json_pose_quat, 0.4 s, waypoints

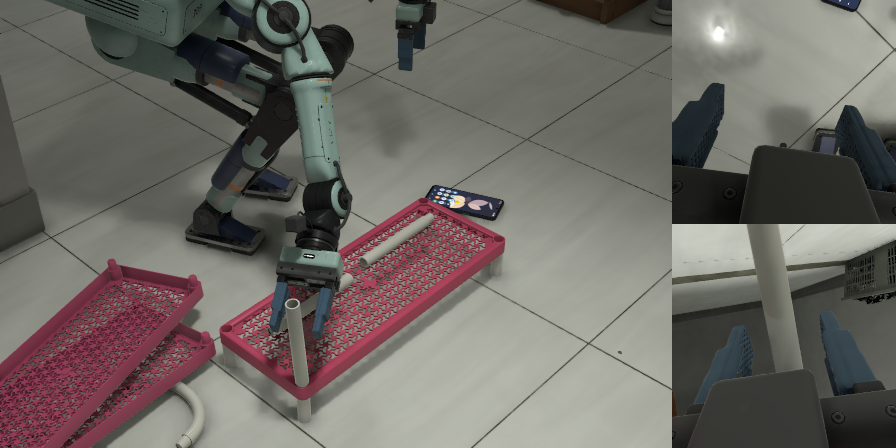R 320 -519 214, 7 -90 -43, 100 7 2, 58. L 294 265 296, 0 0 -100, 0 -100 0, 94. Camera 755 -1550 1222, -27 76 -59, 95 32 -3
{"right": {"position": [0.320, -0.519, 0.214], "rotation": [0.394, 0.582, 0.615, -0.357], "gripper": 0.058}, "left": {"position": [0.294, 0.265, 0.296], "rotation": [0.000, 1.000, 0.000, 0.000], "gripper": 0.094}}

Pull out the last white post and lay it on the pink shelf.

{"right": {"position": [0.321, -0.519, 0.213], "rotation": [0.395, 0.582, 0.616, -0.356], "gripper": 0.018}}
